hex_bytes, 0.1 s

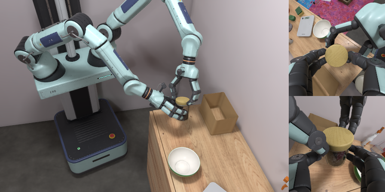R 197 943 833, 88 43 -20, -3 -37 -93, 62, tips 0 -45 176, 15 39 178, -15 39 178. L 204 888 859, -10 86 -50, -80 22 55, 61, tips 0 43 176, 15 -40 178, -15 -40 178. Camera 1103, 1 71 70, 100 -2 0

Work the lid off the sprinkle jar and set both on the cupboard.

800800800800800800B0080080080080080080080080080080A7FF7E2800800800B28800800800800800800800800800
